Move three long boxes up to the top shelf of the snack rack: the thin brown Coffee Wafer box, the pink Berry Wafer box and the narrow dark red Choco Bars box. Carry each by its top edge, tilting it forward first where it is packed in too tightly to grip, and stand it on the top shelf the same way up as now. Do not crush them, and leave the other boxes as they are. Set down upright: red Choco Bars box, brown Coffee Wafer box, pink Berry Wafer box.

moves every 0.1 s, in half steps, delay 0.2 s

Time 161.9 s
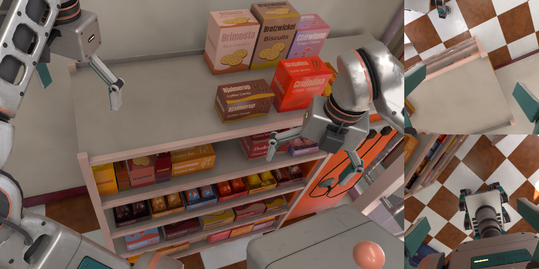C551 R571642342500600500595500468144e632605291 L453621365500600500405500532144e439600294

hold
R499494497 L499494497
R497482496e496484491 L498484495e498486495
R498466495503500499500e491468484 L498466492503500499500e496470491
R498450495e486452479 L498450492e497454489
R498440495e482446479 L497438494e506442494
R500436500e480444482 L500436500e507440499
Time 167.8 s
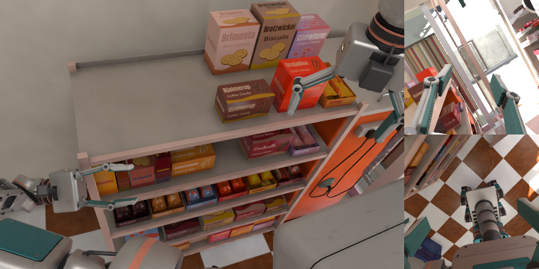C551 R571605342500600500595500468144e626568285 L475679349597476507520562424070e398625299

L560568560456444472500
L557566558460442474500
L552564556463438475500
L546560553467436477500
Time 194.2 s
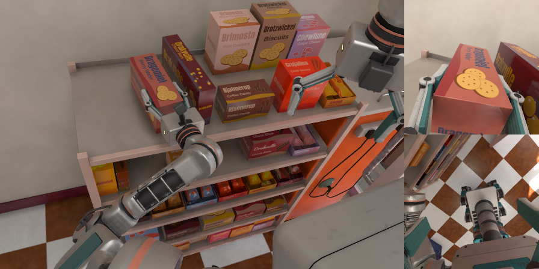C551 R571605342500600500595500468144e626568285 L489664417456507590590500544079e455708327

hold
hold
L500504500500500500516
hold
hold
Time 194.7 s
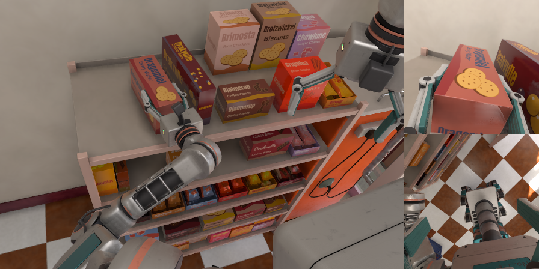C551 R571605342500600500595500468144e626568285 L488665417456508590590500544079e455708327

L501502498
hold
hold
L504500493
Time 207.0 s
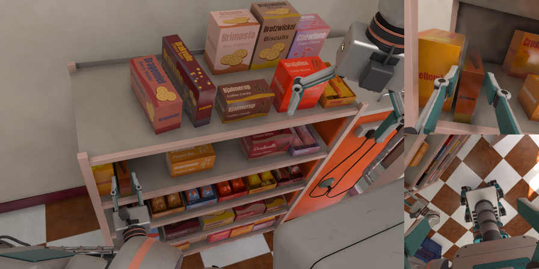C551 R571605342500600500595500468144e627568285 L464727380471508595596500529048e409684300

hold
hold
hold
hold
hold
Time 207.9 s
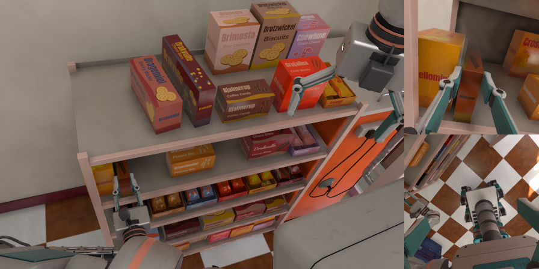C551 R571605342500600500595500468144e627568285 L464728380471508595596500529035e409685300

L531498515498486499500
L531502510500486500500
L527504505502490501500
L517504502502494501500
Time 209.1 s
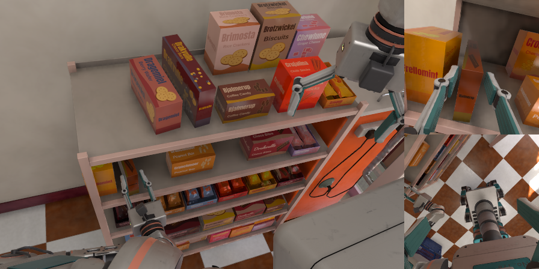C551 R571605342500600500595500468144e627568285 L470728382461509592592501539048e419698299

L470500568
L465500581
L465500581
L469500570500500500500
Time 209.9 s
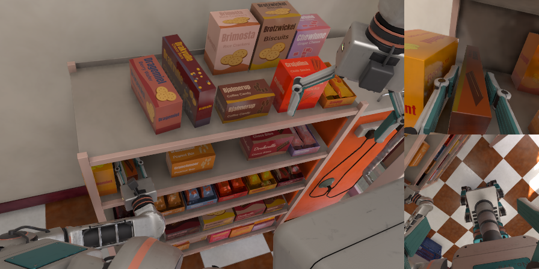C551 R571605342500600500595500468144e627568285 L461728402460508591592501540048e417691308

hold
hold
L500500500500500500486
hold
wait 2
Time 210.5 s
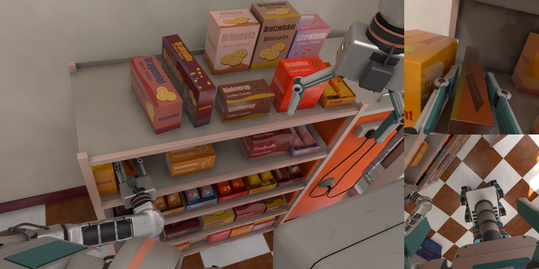C551 R571605342500600500595500468144e627568285 L461728403461508592592501540048e417690309

hold
hold
L501498498502500501497
L503492495506500501500
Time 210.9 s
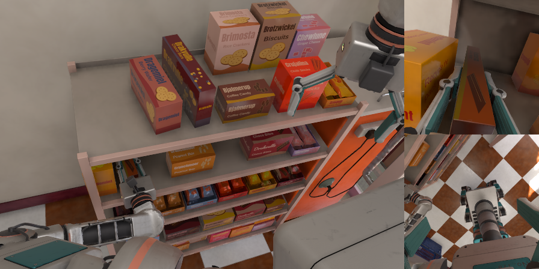C551 R571605342500600500595500468144e626568285 L461728403461508592592501540036e417690309

L505484491510502503500
L507478488515502506500
L510472478519502508500
L514468466523500508500
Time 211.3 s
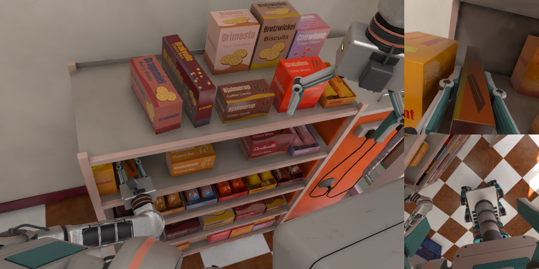C551 R571605342500600500595500468144e626568285 L461726402461505592592500539035e417691308

L518468459521500507500
L516472463519500508500
L512480474513500505500
hold
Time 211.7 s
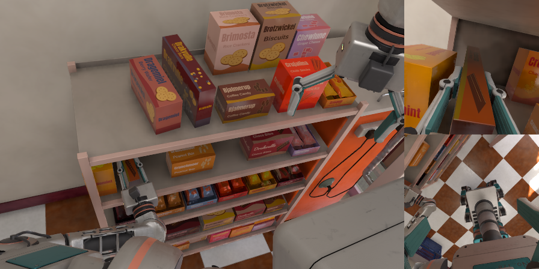C551 R571605342500600500595500468144e626568285 L464721397461493592592499539035e418693305

L503496495
hold
hold
hold
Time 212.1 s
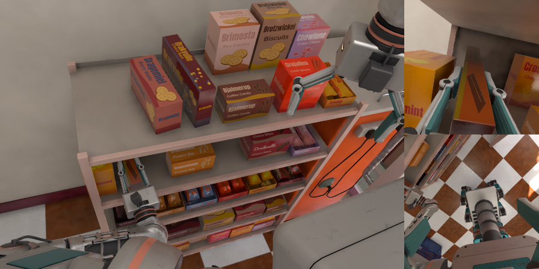C551 R571605342500600500595500468144e626568285 L465720395462488592592499539035e418695304

L508496489500498500500
L517494473498494499500
L534490446496490500500
L548484421494486499500
L561480401495484497500
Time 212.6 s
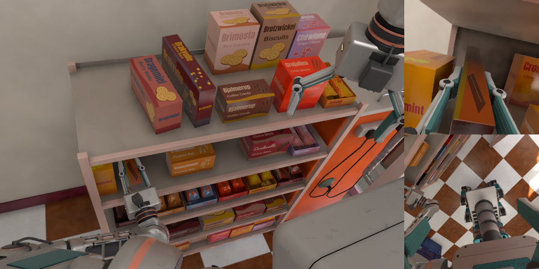C551 R571605342500600500595500468144e627568285 L466719393460489591592499540035e419697302

L567478391493482496500
L568478387496480495500
L567476386496480495500
L561474383497478496500
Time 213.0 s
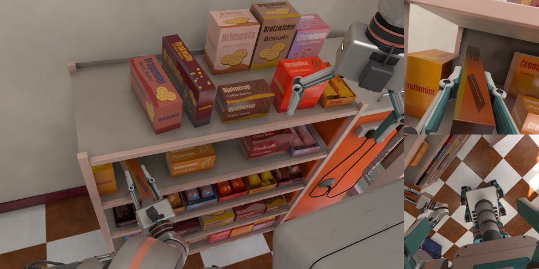C551 R571605342500600500595500468144e626568285 L475717378453494588588500547035e427709291

L558470381497478496500
L552462380498474499500
L544450385499472502500
L532430404502472505500
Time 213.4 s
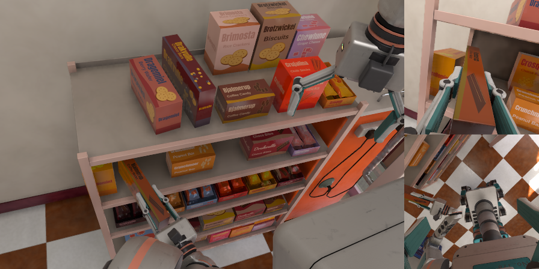C551 R571605342500600500595500468144e626568285 L486713358442498581581499558035e447723270

L519408424505472512500
L505388448509474516500
L496374466514476521500e572506489
L490366485514480524500e545514534
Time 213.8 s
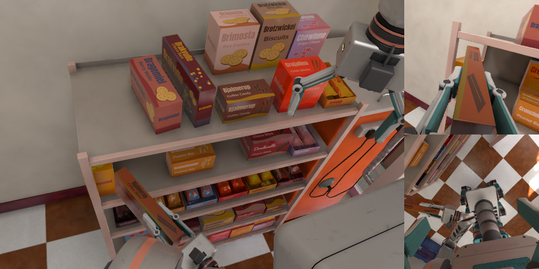C551 R571605342500600500595500468144e626568285 L492702340430497571571501571035e469726250

L486364501516484525500e525520571
L482374524514488521500e520522593
L481388547512490516500e522520606
L478410574506496506500e525516621
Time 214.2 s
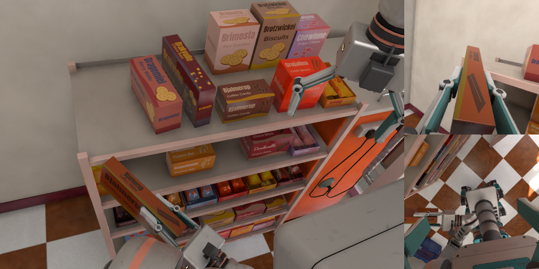C551 R571605342500600500595500468144e626568285 L490680336422483561561504579035e480728252

L474430598504500497500e524508632
L471448616499508490500e514500637
L468460626496512486500e501492635
L464468628493516487500e485484628
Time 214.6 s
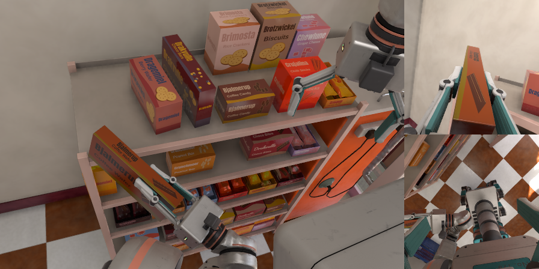C551 R571605342500600500595500468144e627568285 L487663347421477556557503582035e485731271

L461474629492520486500e466478621
L455478628491524488500e443472613
L451482628491528488500e417464605
L447486626490532490500e388456596
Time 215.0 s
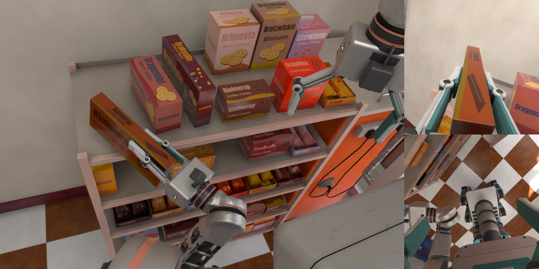C551 R571605342500600500595500468144e627568285 L481657368423485562563501578035e485729294

L445492625490538490500e360440581
L447502626488540489500e333428564
L451514624485542490500e320416541
L460530610485536490500e340420518
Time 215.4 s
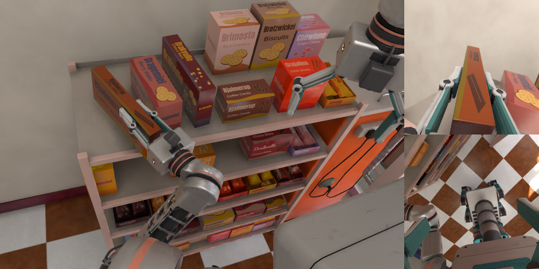C551 R571605342500600500595500468144e627568285 L471654393437495577577500563035e462719313

L470540593486530492500e377436499
L482544563489520494500e424462488
L489540537e458484484
L494528515496504498500e482496488
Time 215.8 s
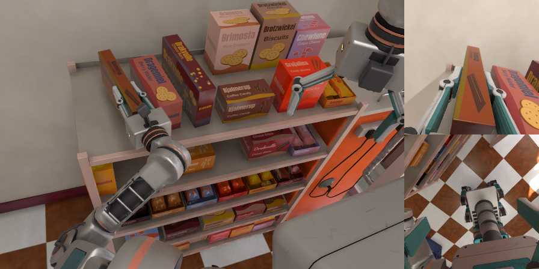C551 R571605342500600500595500468144e627568285 L465658411454505588589500547035e440708316

Le492498493
hold
hold
L500504500500500500515
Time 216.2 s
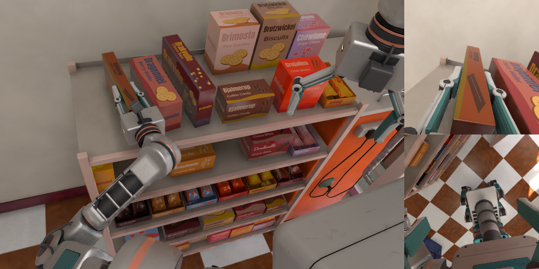C551 R571605342500600500595500468144e626568285 L464663414456507590590500544035e438707314

hold
hold
hold
hold
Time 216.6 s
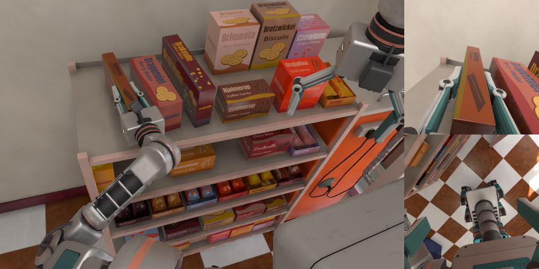C551 R571605342500600500595500468144e627568285 L464663414456508590590500544041e438707314

hold
L501498498
L502488496
L505474491
L511456483
L522444473500496500500
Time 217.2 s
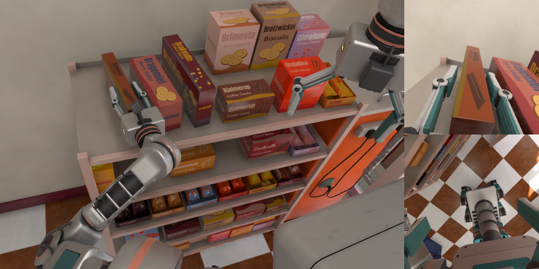C551 R571605342500600500595500468144e627568285 L464663414456507590590500544051e438707314

L539442458500492500500
L557448442500486500500
L570456431500482500500
L578458424500478500500
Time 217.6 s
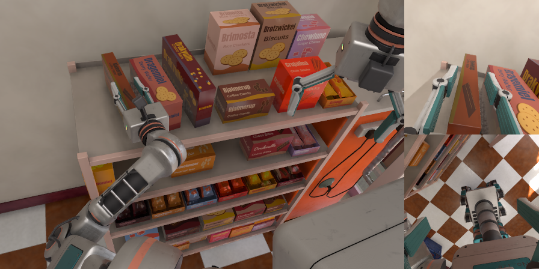C551 R571605342500600500595500468144e626568285 L468653409454507588589500546051e448708323

L576462423500478500500
L571464429500480500500
L555472446500484500500
L537480461500488500500
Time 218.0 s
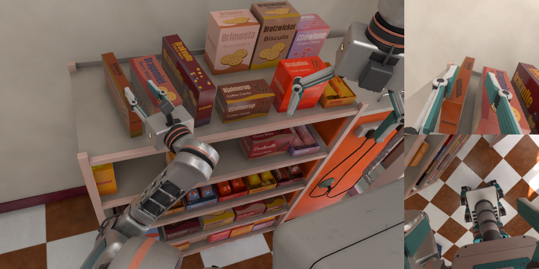C551 R571605342500600500595500468144e626568285 L479647398445507583584500555051e473713327

L520490479500492500500
hold
hold
hold
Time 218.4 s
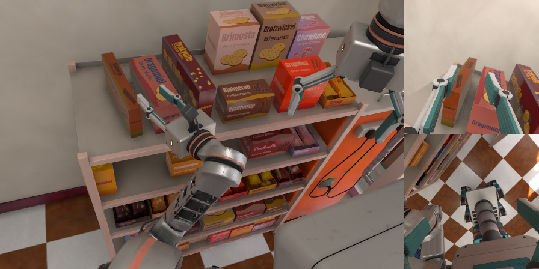C551 R571605342500600500595500468144e626568285 L487643390439508579579500561051e495715325

hold
hold
hold
hold
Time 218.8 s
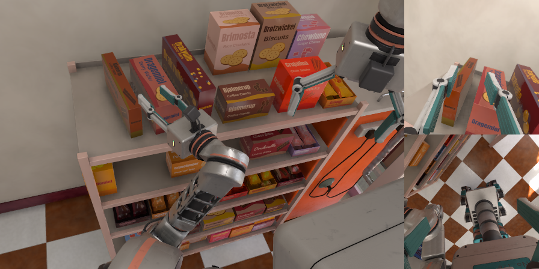C551 R571605342500600500595500468144e627568285 L487643390439508579579500562051e495715325

hold
hold
hold
hold
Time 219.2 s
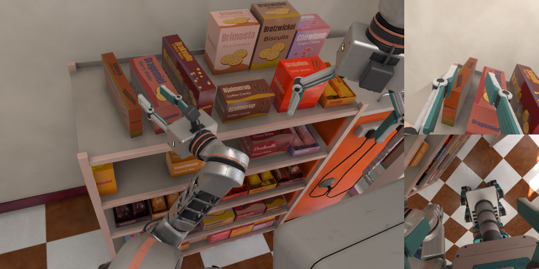C551 R571605342500600500595500468144e627568285 L487643390439508579579500562051e495715325

done
